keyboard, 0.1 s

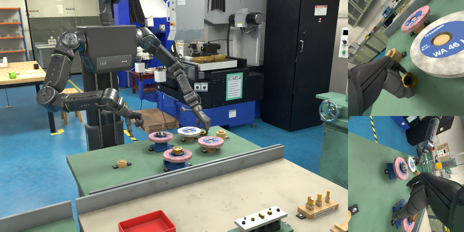R -176 502 1393, 33 92 -23, 58 0 81, 50, tips 12 -4 104, 13 82 105, 5 36 62, -9 34 55, -18 33 50. L 146 634 1718, 0 100 0, -70 0 71, 25, tips 13 -13 105, 13 -64 105, 5 -37 63, -8 -34 56, -18 -33 50. Base. Camera 1498, -1 30 95, 100 2 0

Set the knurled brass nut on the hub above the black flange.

L> x16 index 0 6 -1
